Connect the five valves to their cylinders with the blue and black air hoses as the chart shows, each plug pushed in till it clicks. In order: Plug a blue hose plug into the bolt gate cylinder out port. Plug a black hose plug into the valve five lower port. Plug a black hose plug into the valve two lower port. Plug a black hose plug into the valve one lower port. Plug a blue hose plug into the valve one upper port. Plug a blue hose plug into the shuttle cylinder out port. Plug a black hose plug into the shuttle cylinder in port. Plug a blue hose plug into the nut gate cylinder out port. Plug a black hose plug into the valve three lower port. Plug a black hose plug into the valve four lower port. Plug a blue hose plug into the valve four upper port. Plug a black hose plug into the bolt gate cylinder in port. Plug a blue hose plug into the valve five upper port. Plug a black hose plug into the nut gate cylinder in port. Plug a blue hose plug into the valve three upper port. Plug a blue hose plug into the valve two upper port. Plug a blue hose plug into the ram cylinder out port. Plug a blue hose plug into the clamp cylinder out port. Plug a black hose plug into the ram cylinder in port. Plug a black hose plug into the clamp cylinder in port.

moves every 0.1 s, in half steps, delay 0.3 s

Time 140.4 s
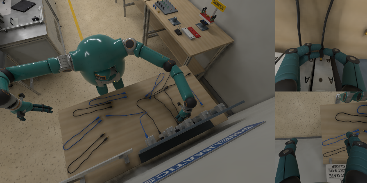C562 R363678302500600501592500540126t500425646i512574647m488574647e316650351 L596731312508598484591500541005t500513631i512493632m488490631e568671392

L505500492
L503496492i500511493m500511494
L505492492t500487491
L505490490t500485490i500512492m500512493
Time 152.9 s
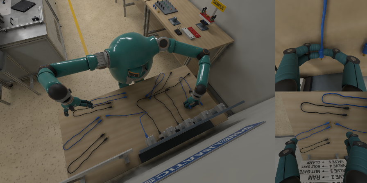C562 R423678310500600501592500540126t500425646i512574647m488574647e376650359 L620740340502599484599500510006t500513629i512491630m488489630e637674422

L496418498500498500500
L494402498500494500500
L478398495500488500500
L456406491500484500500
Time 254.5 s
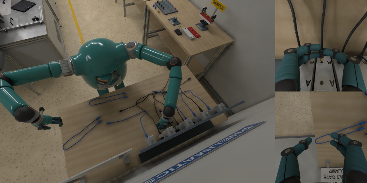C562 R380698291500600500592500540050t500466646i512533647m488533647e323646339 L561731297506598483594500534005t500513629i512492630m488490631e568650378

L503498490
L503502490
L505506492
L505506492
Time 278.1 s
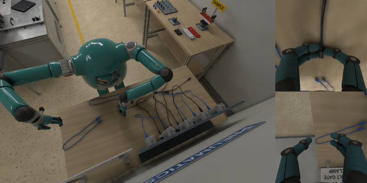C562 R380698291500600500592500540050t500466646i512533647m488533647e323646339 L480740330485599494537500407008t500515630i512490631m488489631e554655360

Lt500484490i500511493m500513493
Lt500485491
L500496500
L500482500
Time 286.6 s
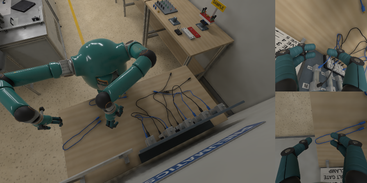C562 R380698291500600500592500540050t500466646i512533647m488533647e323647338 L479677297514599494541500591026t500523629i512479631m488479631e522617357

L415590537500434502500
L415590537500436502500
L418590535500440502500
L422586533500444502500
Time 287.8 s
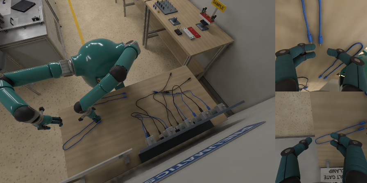C562 R380698291500600500592500540050t500466646i512533647m488533647e323647338 L433730317511599509435500576026t500523629i512479631m488479631e483637347

hold
hold
hold
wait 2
L498502500500498500500
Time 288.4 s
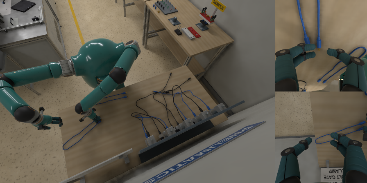C562 R380698291500600500592500540050t500466646i512533647m488533647e323647338 L432733317511599509435500576026t500523629i512479631m488479631e483639346

L498506496
L498508494500496500500
L498510494
L496510494500496500500
L496510494500496500500e490506501
L498510494
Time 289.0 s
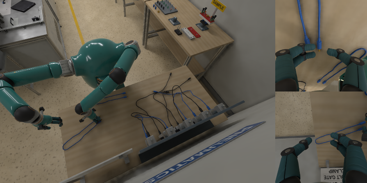C562 R380698291500600500592500540050t500466646i512533647m488533647e323647338 L432734316511599509434500575026t500523629i512479631m488479631e482640346

L498510496500498500500
L500510498
L500510500
L500510500
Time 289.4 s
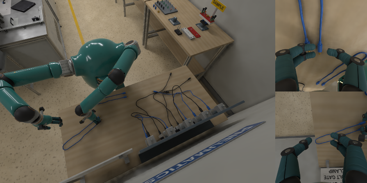C562 R380698291500600500592500540050t500466646i512533647m488533647e323647338 L432736315510599509432500573026t500523629i512479631m488479631e480642346

L496506504
L494502506
L491500507
L493500508
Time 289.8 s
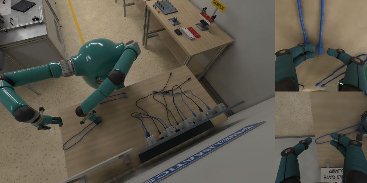C562 R380698291500600500592500540050t500466646i512533647m488533647e323647338 L431738315510599510431500573026t500523629i512479631m488479631e480644345

L493500508
L493500508
L493500508
L493500508
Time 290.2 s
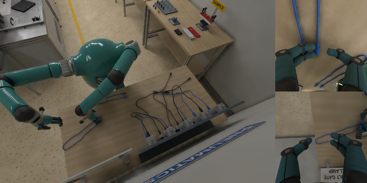C562 R380698291500600500592500540050t500466646i512533647m488533647e323647338 L430738316510599510432500573026t500523629i512479631m488479631e479644346

L491500507
L493502508
L496506504
L498510502
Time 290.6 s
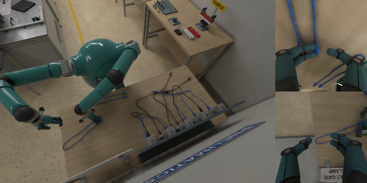C562 R380698291500600500592500540050t500466646i512533647m488533647e323647338 L429738318510599510432500573026t500523629i512479631m488479631e478643346

L500510500
L500510500
L500510500
L500512500
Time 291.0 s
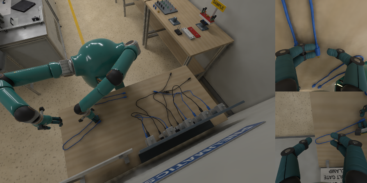C562 R380698291500600500592500540050t500466646i512533647m488533647e323647338 L428739319510599510432500573026t500523629i512479631m488479631e478644346

L500500500
Li500499502
L500498502
hold
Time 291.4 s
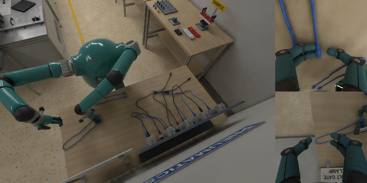C562 R380698291500600500592500540050t500466646i512533647m488533647e323647338 L428741318510599509431500573026t500523629i512480629m488479631e478645346

hold
hold
Lt500495500i500505500m500505500
hold
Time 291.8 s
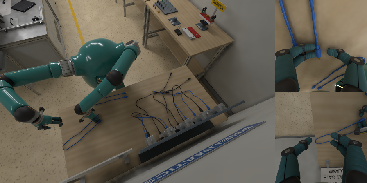C562 R380698291500600500592500540050t500466646i512533647m488533647e323647338 L428740319510599509432500573026t500523629i512479631m488479631e478645346

Lt500495500i500505500m500505500
Lt500497500i500505500m500505500
Lt500497500i500505500m500505500
Lt500497500i500505500m500505500
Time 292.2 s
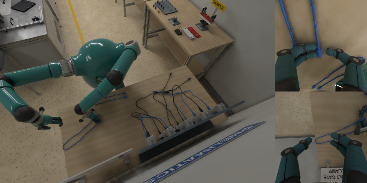C562 R380698291500600500592500540050t500466646i512533647m488533647e323647338 L428740319510599510432500573020t500519629i512482631m488482631e478645346

Lt500497500i500505500m500505500
Lt500496500i500505500m500505500
Lt500498498i500502499m500502499
Lt500492494i500506496m500506496
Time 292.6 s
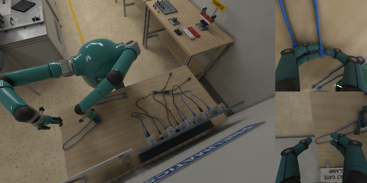C562 R380698291500600500592500540050t500466646i512533647m488533647e323647338 L428741319510599510432500573010t500515630i512488631m488488631e478645346

Lt500487491i500510493m500510493
Lt500486491i500512493m500512493
hold
L500496500
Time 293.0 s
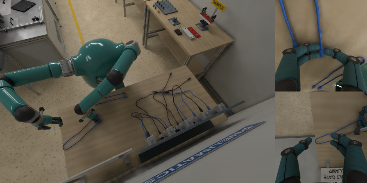C562 R380698291500600500592500540050t500466646i512533647m488533647e323647338 L428740319510599510432500573007t500514629i512489631m488490631e478645346

L500480500t500486491
L500460500
L500438500500502500500
L500430500500508500500
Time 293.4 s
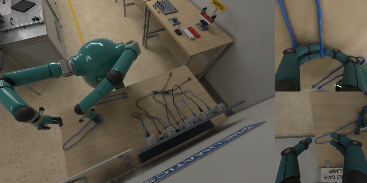C562 R380698291500600500592500540050t500466646i512533647m488533647e323647338 L428740319510599510432500573006t500514629i512490630m488490630e478644346

L500438500500522500500e507462511
L500448500500540500500e505470508
L500444500500554500500e508474507
L500436500500564500500e512472507
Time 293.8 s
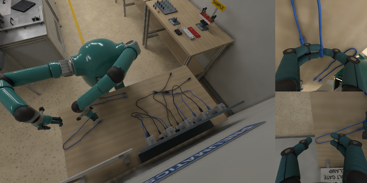C562 R380698291500600500592500540050t500466646i512533647m488533647e323647338 L428729319510599509433500575006t500513629i512490630m488490630e480638347

L500432500500568500500e511470509
L500440502502568500500e514474507
L500436500500568500500e513472509
L500440502500568500500e516476507
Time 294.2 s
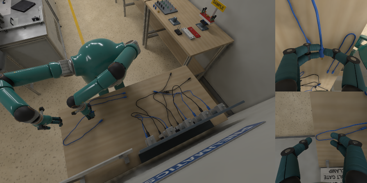C562 R380698291500600500592500540050t500466646i512533647m488533647e323647338 L428716319513599504465500594006t500513629i512490630m488490630e482631349

L500440500500568500500e517472511
L500438500500570500500e519476509
L502434502500570498500e522480507
L502430502498568496500e519476511
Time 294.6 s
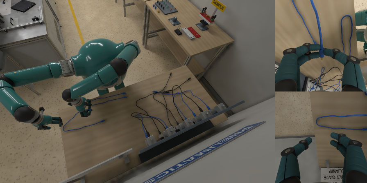C562 R380698291500600500592500540050t500466646i512533647m488533647e323647338 L428703319513599498515500599006t500513629i512490630m488490630e486625351

L502426502494568496500e517466517
L504430504492568493500
L508432505491566491500
L508434505487566491500
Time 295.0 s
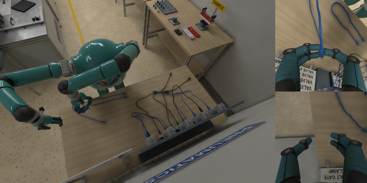C562 R380698291500600500592500540050t500466646i512533647m488533647e323647338 L428688319512599491562500578006t500513629i512490630m488490630e490620353

L508438505480564493500
L510442507474564494500e546466525
L511446509472562496500e556468526
L511446509470562498500
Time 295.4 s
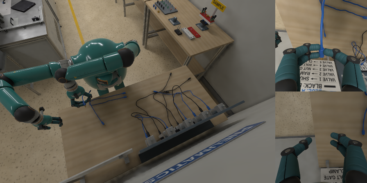C562 R380698291500600500592500540050t500466646i512533647m488533647e323646338 L429672320509597475594500533006t500513629i512490630m488490630e497612358

L512446507468560504500
L516450507467558508500
L520444507465556512500
L520440507463554518500e603516525
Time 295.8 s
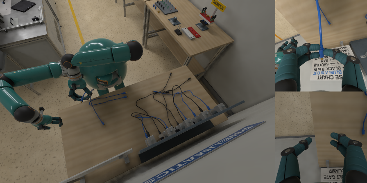C562 R380698291500600500592500540050t500466646i512533647m488533647e323647338 L431661321497590457600500492006t500513629i512490630m488490630e506607362

L521438509463552522500
L525430512460548527500
L533412512458538535500
L539396515459526537500
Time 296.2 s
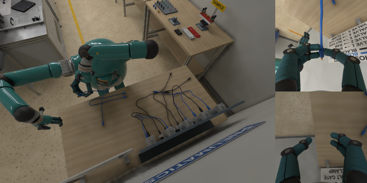C562 R380698291500600500592500540050t500466646i512533647m488533647e323647338 L434649322468575442588500452006t500513629i512491630m488490630e527609366

L541386519464514536500
L543384521468506534500e557516552
L549384523474502528500e548508555
L556392526481500521500e542504557
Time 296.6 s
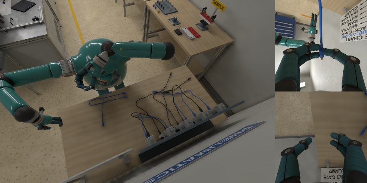C562 R380698291500600500592500540050t500466646i512533647m488533647e323647338 L440629324436544437570500429006t500513629i512491630m488490630e550619373

L564410526489500513500e537506554
L566430530493500508500e537510554
L566458530e537516554
L562478528
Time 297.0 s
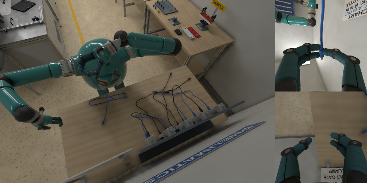C562 R380698291500600500592500540050t500466646i512533647m488533647e323647338 L450604329428517432569500427006t500513629i512491630m488490630e560621385

L553492521
L537498514
L518500507
L504502502
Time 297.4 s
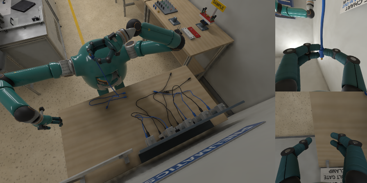C562 R380698291500600500592500540050t500466646i512533647m488533647e323647338 L464594336428512432569500427006t500513629i512491630m488490630e568624397

hold
hold
hold
hold
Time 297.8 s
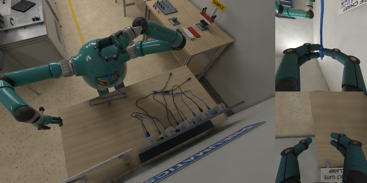C562 R380698291500600500592500540050t500466646i512533647m488533647e323647338 L469594338428513432569500427006t500513629i512491630m488490630e571627400

L514512503
L530526504
L548542507
L559556510504502496500
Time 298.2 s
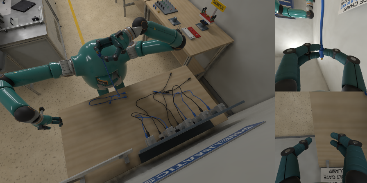C562 R380698291500600500592500540050t500466646i512533647m488533647e323647338 L469594338428513432569500427006t500513629i512491630m488490630e571628401

L571568513513500487500
L579574513520500477500e518532565
L581574515530500468500e509516547
L581572515539500458500e501500516
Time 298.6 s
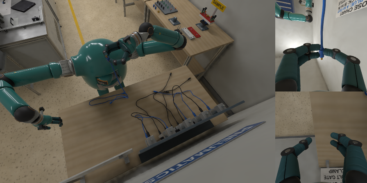C562 R380698291500600500592500540050t500466646i512533647m488533647e323647338 L479602340428514432568500427006t500513629i512491630m488490630e576635410

L577570511545500453500e497490486
L574568509547500451500
L572572503545500451500
L570578497543500451500
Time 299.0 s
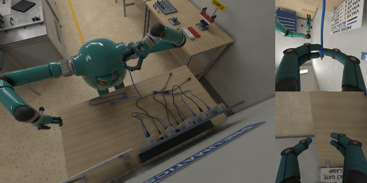C562 R380698291500600500592500540050t500466646i512533647m488533647e323647339 L496618343434542438568500427006t500513629i512491630m488490630e579639420

L569590484539500458500
L568598474532498466500e500512472
L561604462522496477500e505520486
L551602451511494487500
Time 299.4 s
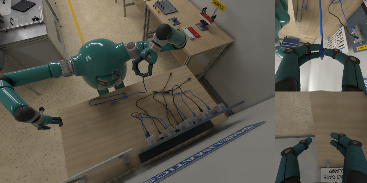C562 R380698291500600500592500540050t500466646i512533647m488533647e323647338 L512635345455579459568500426006t500513629i512491630m488490630e577637411

L542606443505482492500
L534604438500470496500
L530600436500456498500
L528596438500442500500
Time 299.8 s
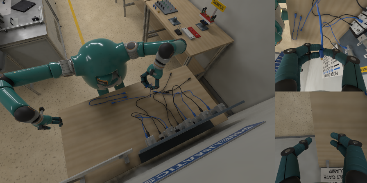C562 R380698291500600500592500540050t500466646i512533647m488533647e323647338 L526657338470591473569501428005t500513629i512491630m488490630e578642408

L526588442498434500500
L524584445500434498500e498522472
L522582445504434498500e493520457
L524584441508434499500
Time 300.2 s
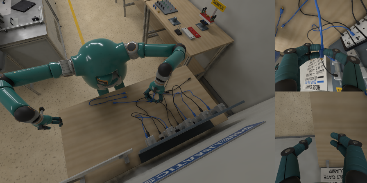C562 R380698291500600500592500540050t500466646i512533647m488533647e323647338 L534681323483592465591501458005t500513629i512491630m488490631e580651404

L524584439516438499500
L526580440522446501500
L524568445522458503500
L521556451518470505500
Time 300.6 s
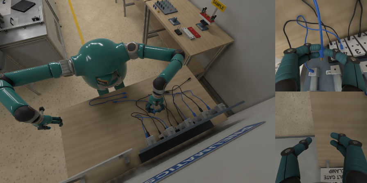C562 R380698291500600500592500540050t500466646i512533647m488533647e323647338 L539697312499594465600500499005t500513629i512492630m488490631e578654396

L519546455510486503500
L519540455
L519528461
L516516469
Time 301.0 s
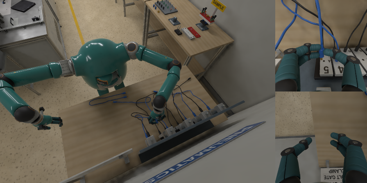C562 R380698291500600500592500540050t500466646i512533647m488533647e323647338 L544714299505598482595501532005t500513629i512492630m488490631e570663378

L509506481
hold
hold
hold
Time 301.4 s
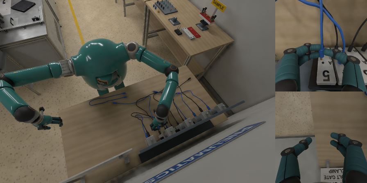C562 R380698291500600500592500540050t500466646i512533647m488533647e323647338 L548719292505598483595500532005t500513629i512492630m488490631e567665374

hold
L500500500500498500500
hold
hold
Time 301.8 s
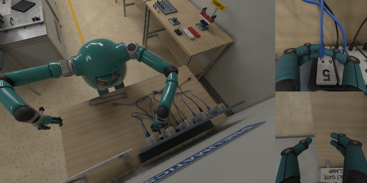C562 R380698291500600500592500540050t500466646i512533647m488533647e323647338 L548719291506598483595500532005t500513629i512492630m488490631e567665373

hold
L502498498500498500500
L506496496500496500500
L508494495500496500500
L507498492
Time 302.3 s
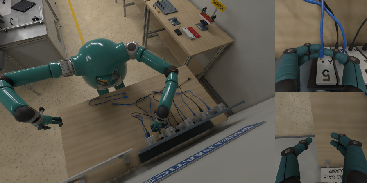C562 R380698291500600500592500540050t500466646i512533647m488533647e323647338 L548719291506598483594500533005t500513629i512492630m488490631e567665373

L505504492
L503506492
L503504492
L503500492
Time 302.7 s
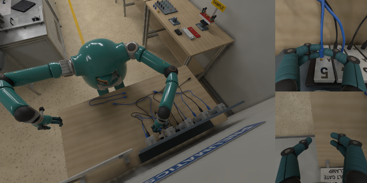C562 R380698291500600500592500540050t500466646i512533647m488533647e323647338 L550718290506598483594500535005t500513629i512492630m488490631e566665373

L503494492
L505494490
L505492488
L505492486
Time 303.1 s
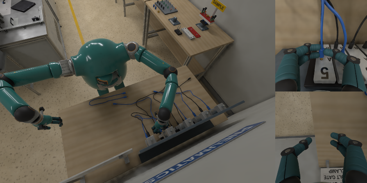C562 R380698291500600500592500540050t500466646i512533647m488533647e323647338 L550719289506598483594500535005t500513629i512492630m488490631e565666371

L507494486
L507494484
L507494480
L509496481
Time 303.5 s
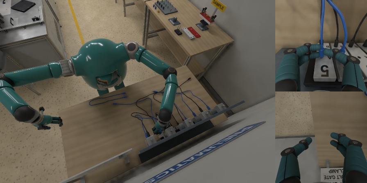C562 R380698291500600500592500540050t500466646i512533647m488533647e323647338 L551718287506598484594500535005t500513629i512492629m488490631e564665370

L509496481t500485491i500511495m500513493
L500502498500500500500
hold
hold
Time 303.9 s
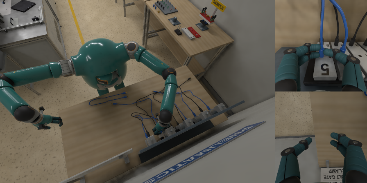C562 R380698291500600500592500540050t500466646i512533647m488533647e323647338 L551718286506599484594500535005t500513629i512492629m488490631e563666369

hold
hold
hold
L500504500
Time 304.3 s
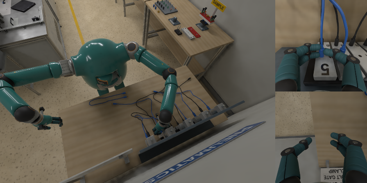C562 R380698291500600500592500540050t500466646i512533647m488533647e323647338 L551718286506599484594500535005t500513630i512492630m488490631e563665369

L498506502
hold
hold
Lt500485490i500511494m500513492
L500504500502502500500t500490494i500506496m500508495
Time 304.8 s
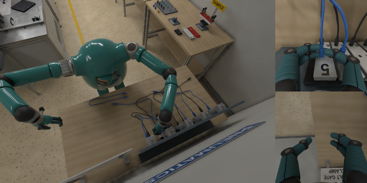C562 R380698291500600500592500540050t500466646i512533647m488533647e323647338 L551718286506599484594500535005t500513630i512492630m488490631e564666369

Lt500501499i500495499m500497498
L498498502502500500500t500508500i500489500m500490499
L495478508t500510501i500487501m500489500
L495454516500498500500t500508501m500491501
L502434532500490500500t500503500i500496501
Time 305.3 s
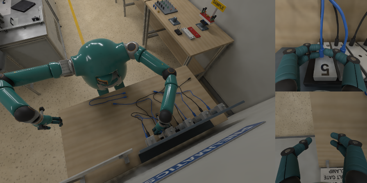C562 R380698291500600500592500540050t500466646i512533647m488533647e323647338 L551719286506599485594500535008t500514629i512489629m488489630e563666369

L509424549500480500500m500499500
L516410563500468500500
L521404572502458500500e527448550
L525400574502450500500e521444547
